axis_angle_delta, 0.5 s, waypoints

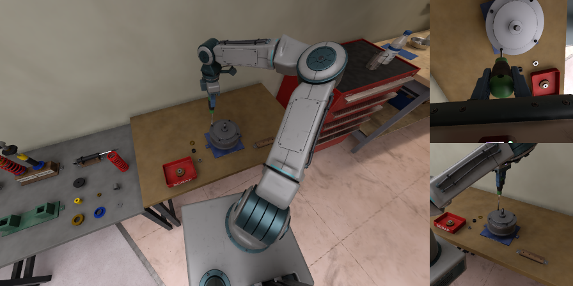R 573 20 273, -1 -1 -100, -100 -1 1, 31. Base. Head -12 55. Camera -7 135 797, 55 -12 -82, -22 -98 0

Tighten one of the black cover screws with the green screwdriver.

position: 0.0 0.1 -0.2; rotation: 0.00 0.00 -1.00 70.3; gripper: 2.2
base: 0.0 0.0 0.0
head: 0.1 0.0
